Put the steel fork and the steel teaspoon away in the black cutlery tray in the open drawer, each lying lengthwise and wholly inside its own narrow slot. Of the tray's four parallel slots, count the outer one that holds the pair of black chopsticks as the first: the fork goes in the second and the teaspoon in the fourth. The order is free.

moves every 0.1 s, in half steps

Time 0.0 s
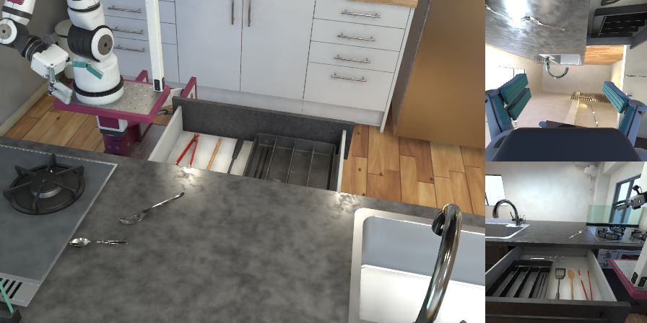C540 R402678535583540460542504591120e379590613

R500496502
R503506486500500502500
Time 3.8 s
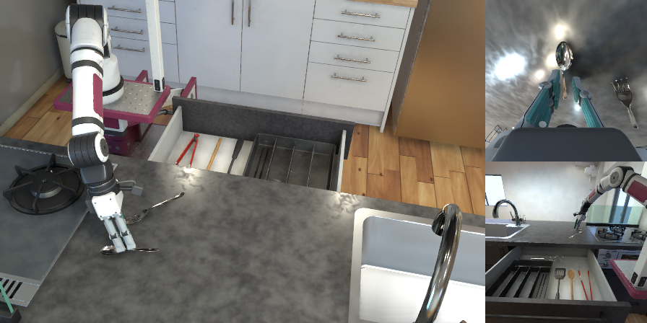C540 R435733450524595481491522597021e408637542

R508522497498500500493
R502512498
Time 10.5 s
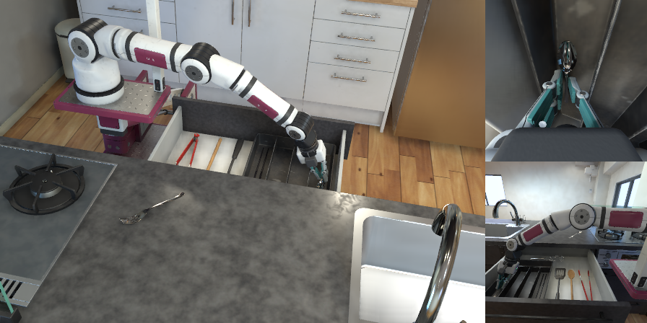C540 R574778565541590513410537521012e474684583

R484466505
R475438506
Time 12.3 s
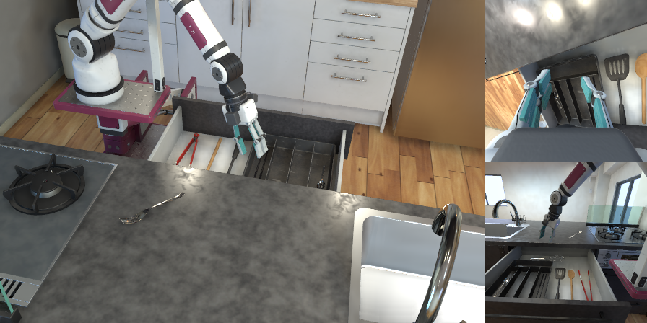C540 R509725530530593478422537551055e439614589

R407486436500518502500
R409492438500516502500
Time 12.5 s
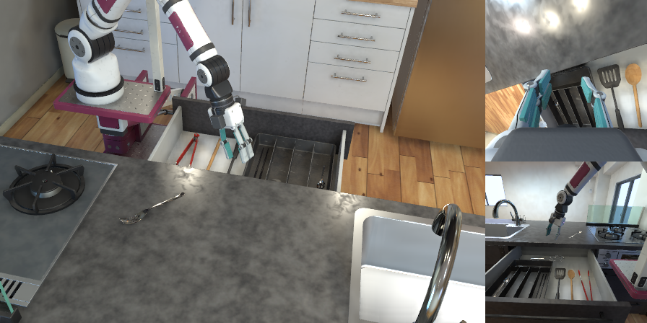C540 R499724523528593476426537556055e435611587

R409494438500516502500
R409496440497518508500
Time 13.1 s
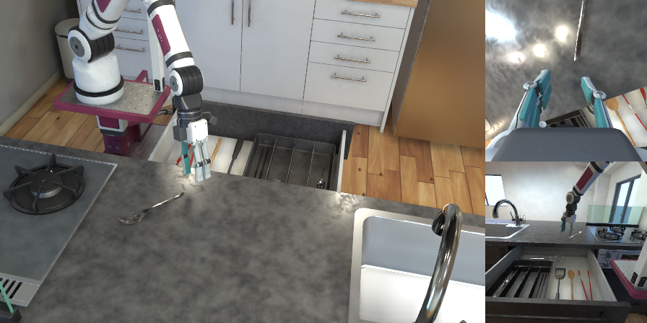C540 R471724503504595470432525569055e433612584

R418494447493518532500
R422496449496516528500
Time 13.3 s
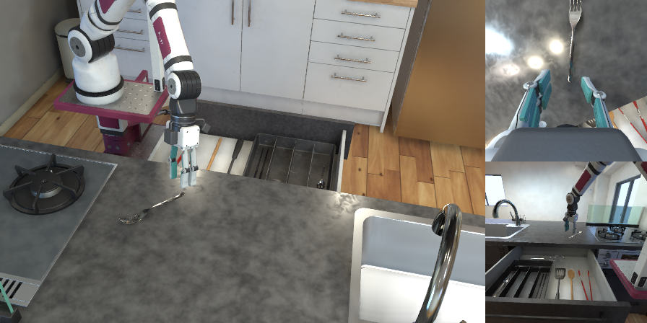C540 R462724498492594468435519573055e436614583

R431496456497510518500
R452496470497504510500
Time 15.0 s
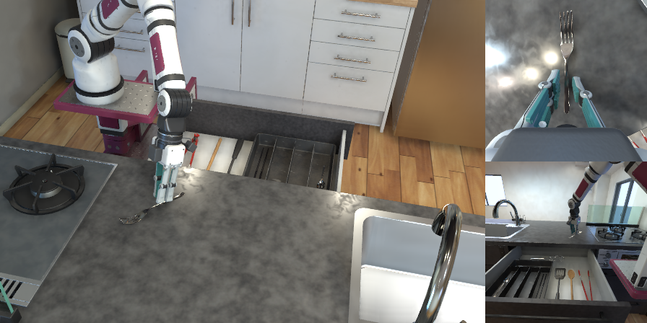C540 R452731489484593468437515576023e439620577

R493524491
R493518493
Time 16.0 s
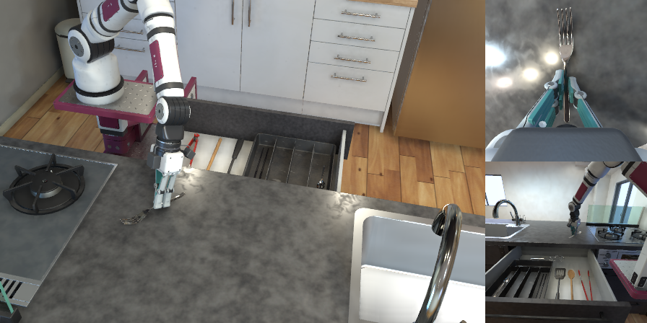C540 R451735487484593468437516576008e440623574

R498500504500500500500
hold
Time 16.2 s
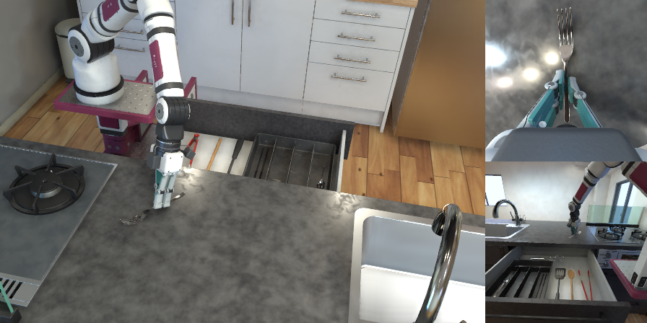C540 R451735487485593468437516576007e440623574

hold
hold
R499476508
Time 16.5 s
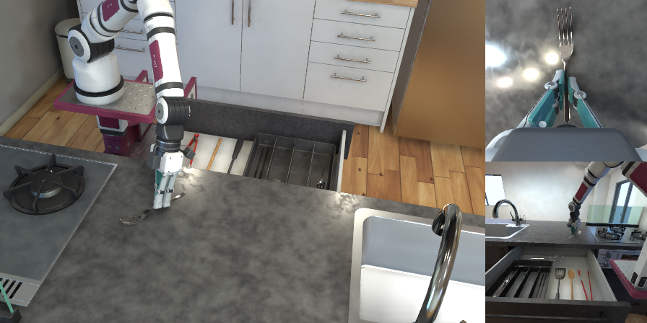C540 R451735487485593468437516576007e440623574

R501450512
R505422514500498496500
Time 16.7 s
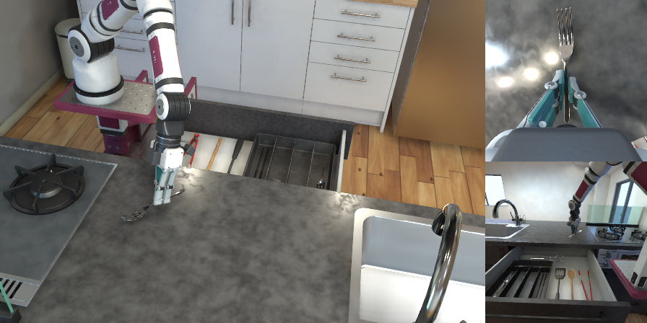C540 R451730489484593468437516576007e439620576

R507410519501494490500
R520408530502488480500
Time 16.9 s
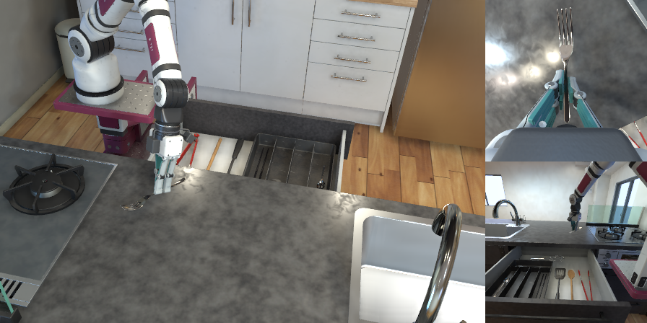C540 R452721490488594468436518575007e434615579

R537416543502484470500
R552442556503482468500
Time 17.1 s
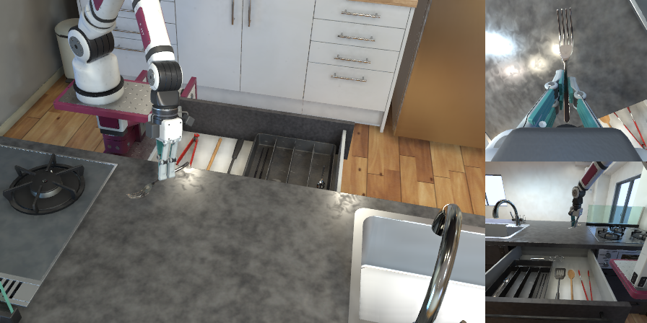C540 R456712494500595468434524571007e426608583

R563468567505482468500
R570490574504482476500
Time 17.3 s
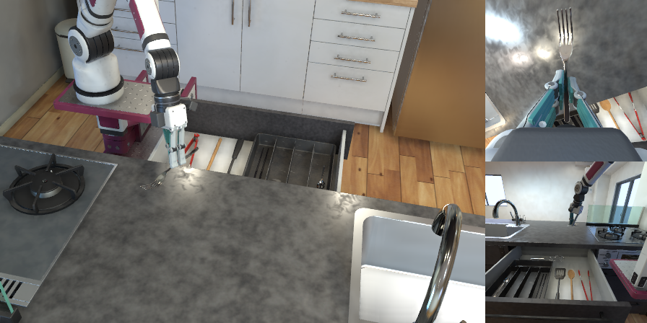C540 R463709501513594469432531567007e420604586

R574498576503482484500
R578504581503484492500
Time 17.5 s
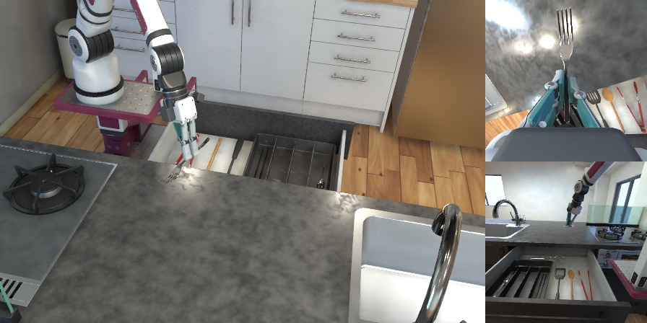C540 R471709509521594471430535562007e419602589

R576504578502484496500
R578504581502484498500e511500513
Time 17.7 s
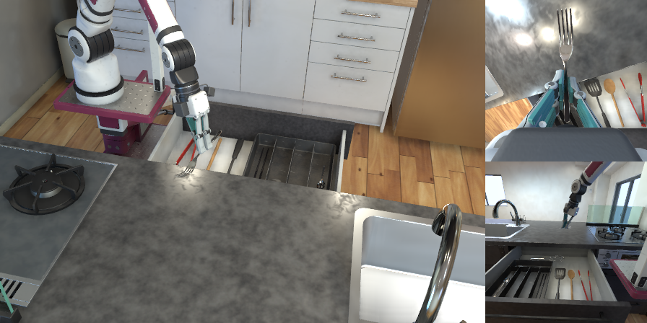C540 R480710518524593474427535558007e421602591

R574504578502486498500e504502500
R574510578502486498500e506506495
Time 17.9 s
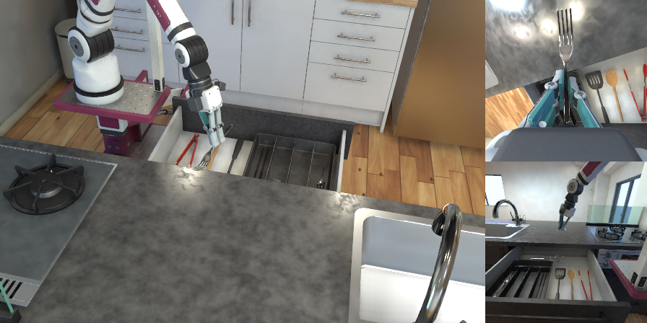C540 R488711526526594476424535555007e421602592

R574516576502484496500e513510489
R572522574502484496500e519514486
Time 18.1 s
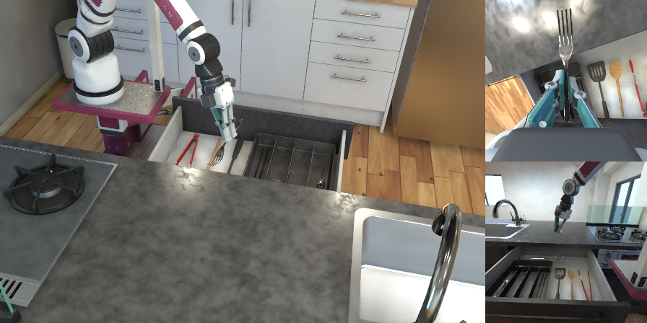C540 R499714536528593478421535549007e424604590

R572528576502484498500e526520482
R568538574500484498500e537526485
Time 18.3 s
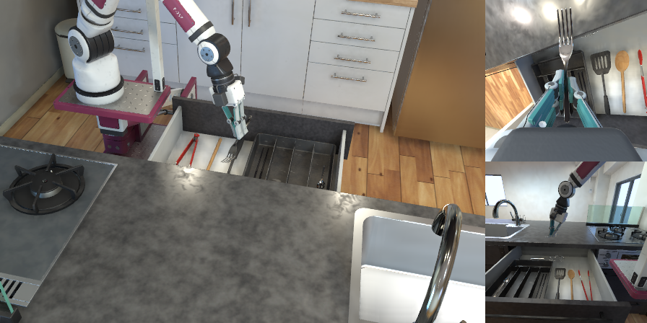C540 R505716542529594480419535546007e426605589

R566546572500486498500e543530485
R565554568498486502500e558536497
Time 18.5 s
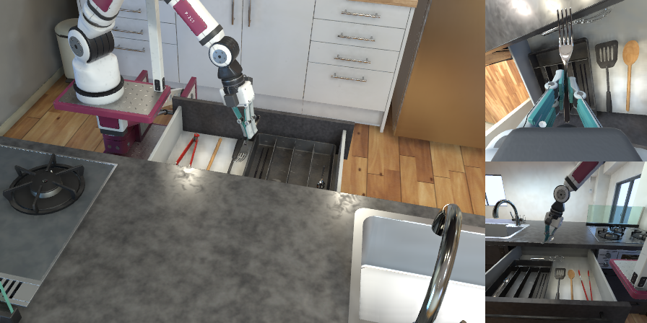C540 R512722550531593482416536542007e431608588

R561560563493486509500e573544512
R553566561487488517500e582552527
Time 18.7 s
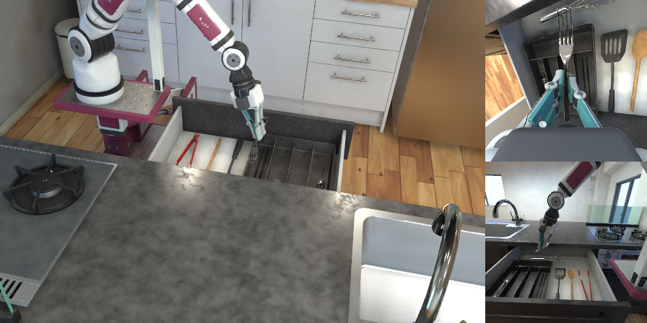C540 R519729556529594482413533536007e438613589

R550572556482490523500e591562538
R548576552480490524500e596572548
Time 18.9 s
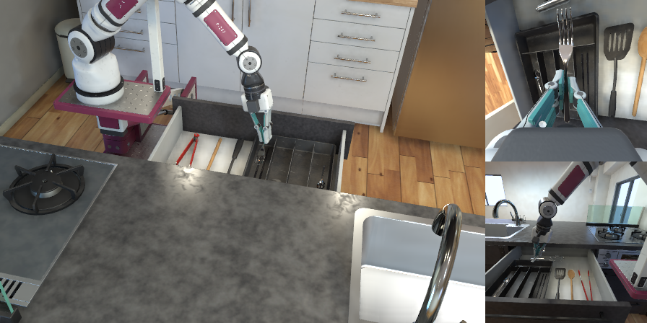C540 R525737562521595477409528531007e448620592

R546574548480492526500
R542574546482494523500
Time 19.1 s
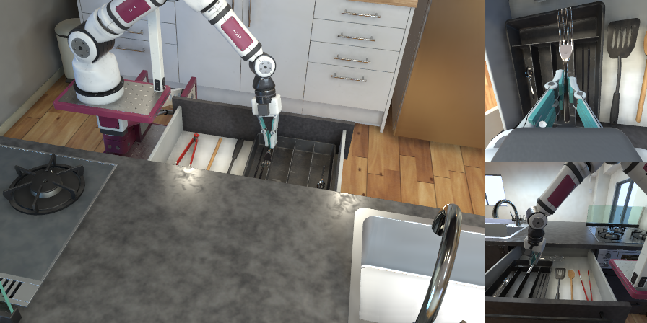C540 R530746567512595471406520526007e458628597

R540572545487494517500
R535560539491496509500
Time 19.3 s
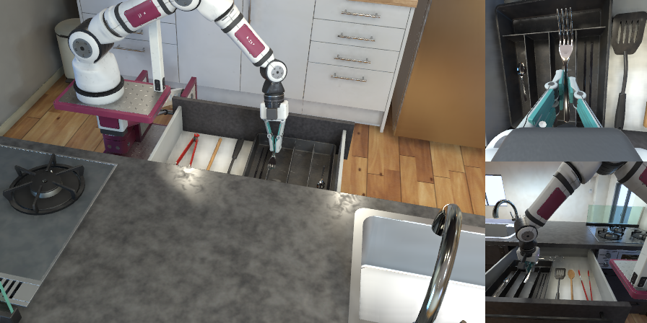C540 R535754572506594467404515524007e466637602

R528546530e533554511
R513522515
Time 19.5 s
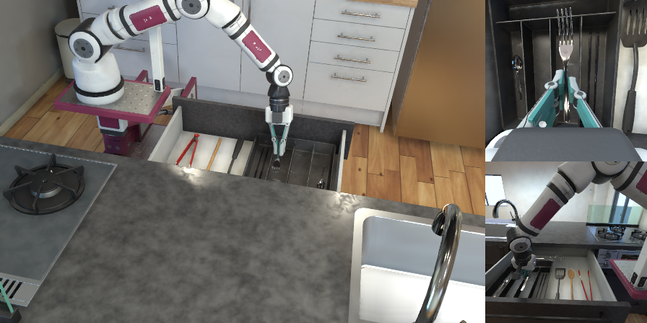C540 R538760576505594465404513523007e470643604

hold
hold
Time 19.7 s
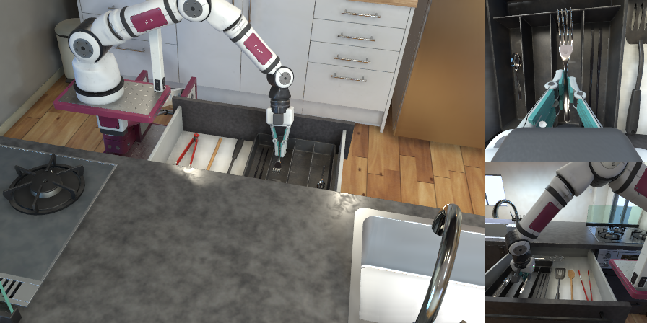C540 R538761576505594465404514523007e470644604

hold
hold
R500496502
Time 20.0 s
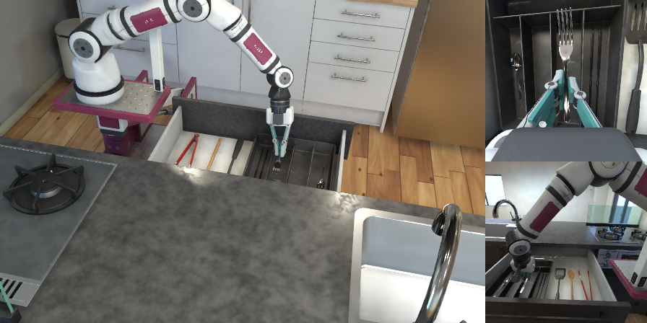C540 R538761576505594465404514523007e470644604

R500512500500502500500
R502538498500504500500
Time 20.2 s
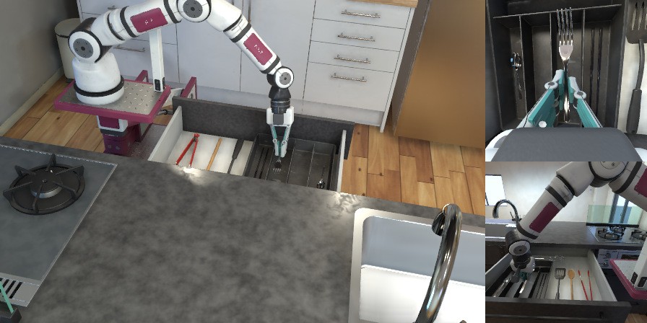C540 R539762576505594465404514523007e471645604

R504554498498504500500
R506550500
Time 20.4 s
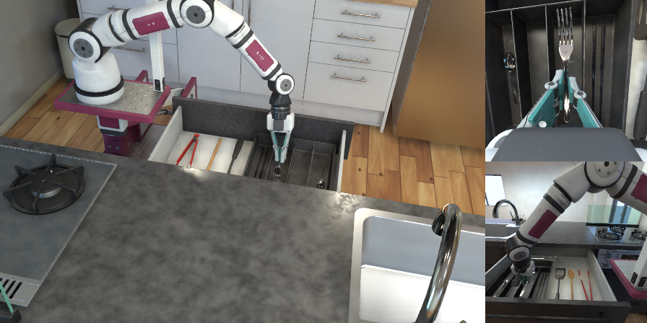C540 R539768576504594465404513525007e473650604

R504538500e513536491
R502528498500500498500
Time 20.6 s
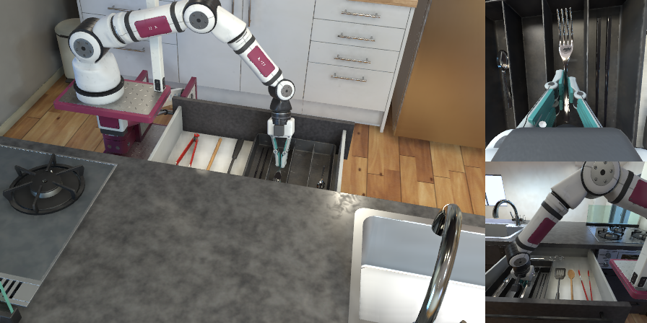C540 R540773576504593465404514525007e474654604

R502522500
R502516502
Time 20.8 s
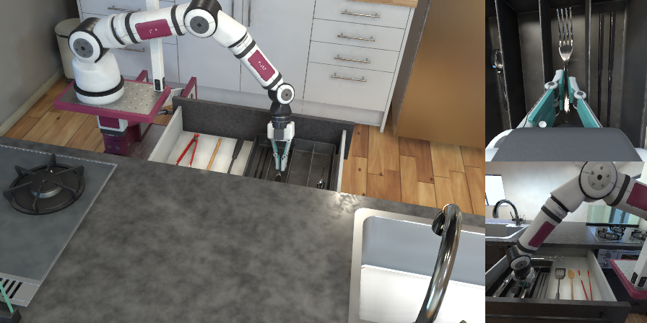C540 R540776575504594465404514525007e475657603

R500512502
hold
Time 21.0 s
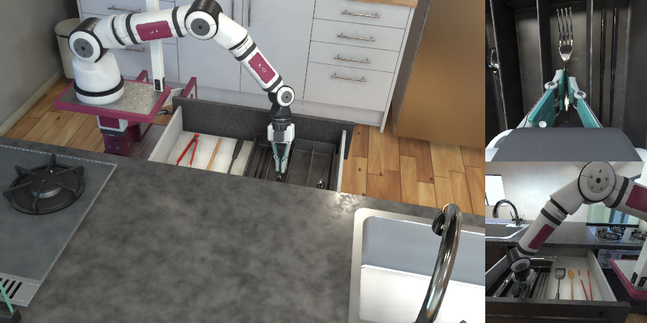C540 R540778575504594465404514525007e476658603

hold
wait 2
R500496500500500500510
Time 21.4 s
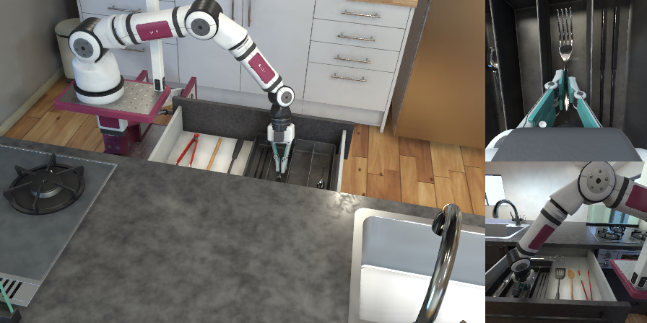C540 R540778575505594465404514525007e476658603

R500496500500500500508
hold
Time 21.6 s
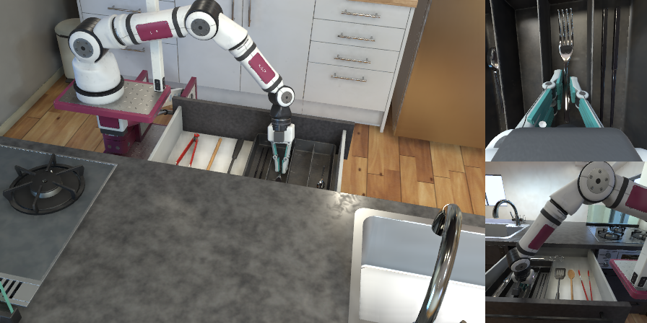C540 R541778575505594465404514525017e476658603

R498498502
R496484502
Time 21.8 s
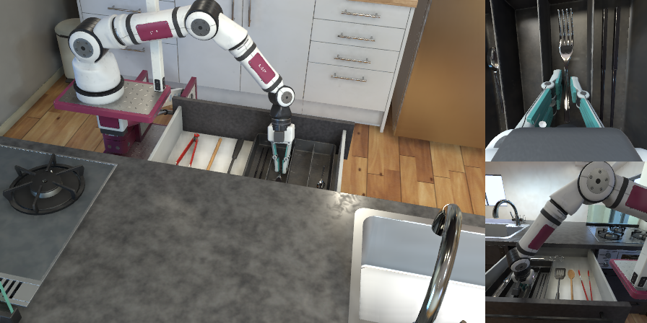C540 R541778575505594465404514525015e476658603

R494462503
R492438503
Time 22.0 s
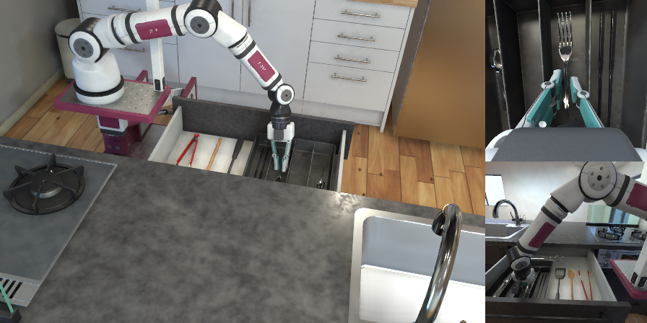C540 R540775575505594465404514525015e475655603

R490424503
R486410503500500500507
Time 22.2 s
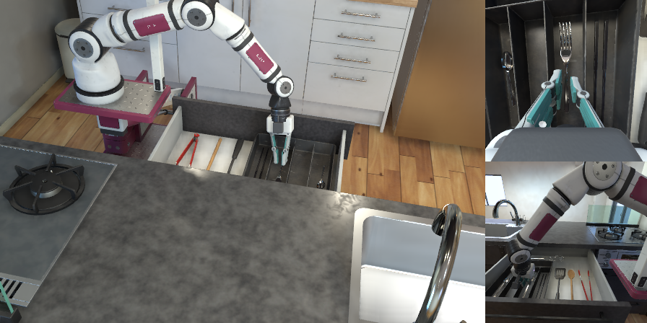C540 R539767576505594465404515525015e472649603

R482400505
R484420505500502502500e469448489
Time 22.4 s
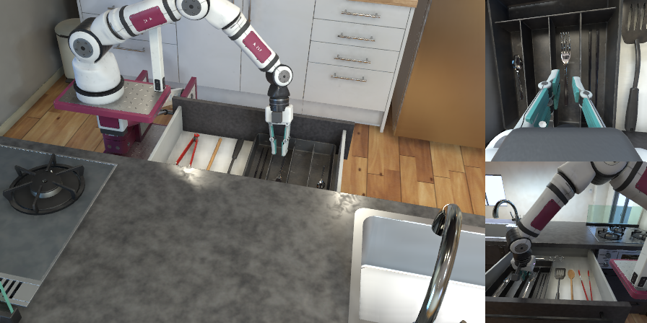C540 R537756576505594465404515525022e468641604

R492460503e484482479
Re494502475
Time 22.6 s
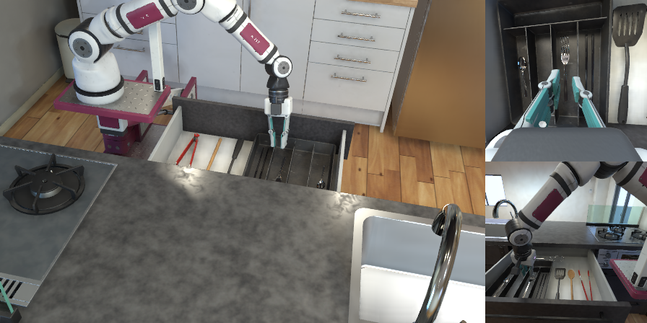C540 R536752577505594465404514526022e466638602

R496488502500500500523e494500477
R483454507e477470488
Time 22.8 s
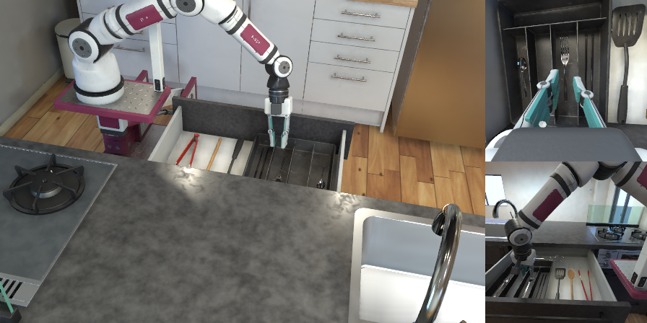C540 R536751577504594465404514526033e465638599

R471424508
R469418512
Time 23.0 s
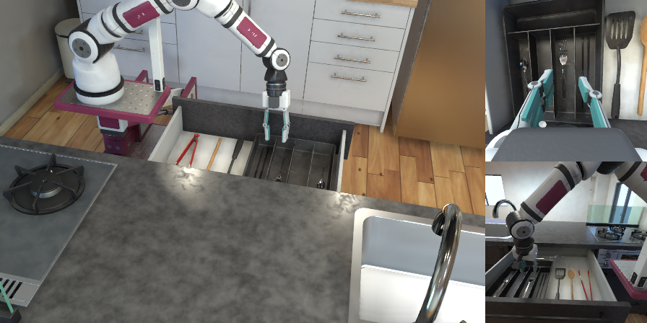C540 R533743577505594465404515525045e461632599

R471438508
R484466505
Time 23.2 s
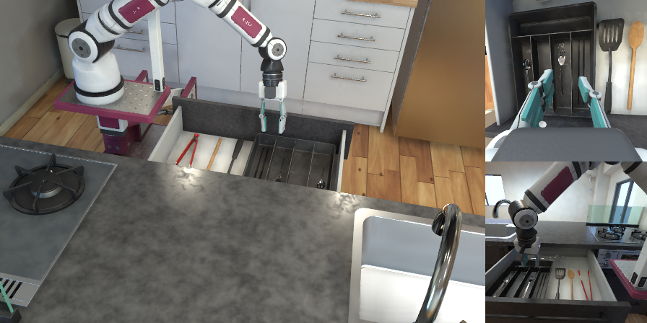C540 R530736578505594465404515525045e457626600

hold
hold
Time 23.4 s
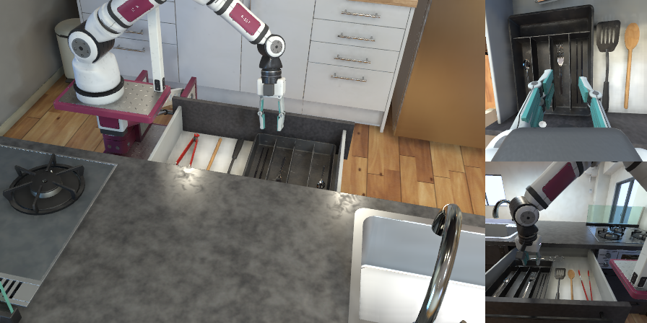C540 R530735578505594465404514525045e456625600

hold
hold
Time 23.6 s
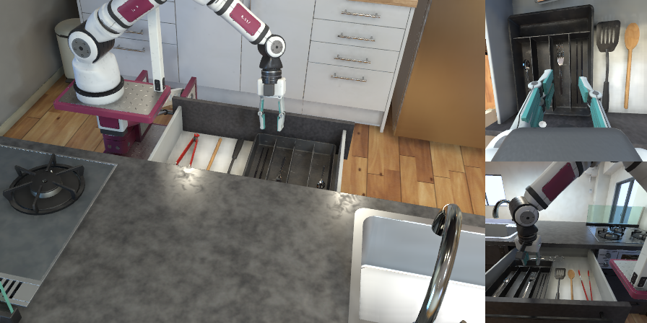C540 R530735578505594465404514525045e456625600

hold
hold
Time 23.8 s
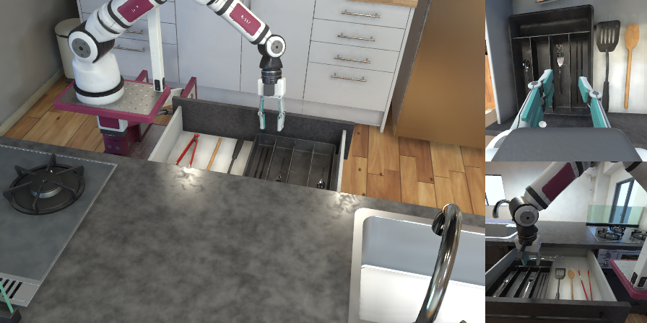C540 R530735578504594465404514525045e456625600

hold
hold
